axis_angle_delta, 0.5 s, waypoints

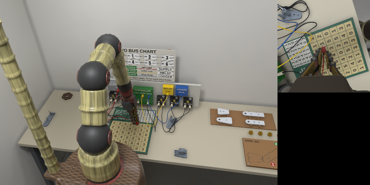R 561 29 81, -4 -17 -99, -97 22 0, 12. Base. Camera -543 -373 1264, 74 24 -63, 27 -96 -5

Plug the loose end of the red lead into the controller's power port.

position: 3.7 0.9 4.7; rotation: -0.01 0.00 1.00 33.5; gripper: 0.0
base: 0.0 0.0 0.0
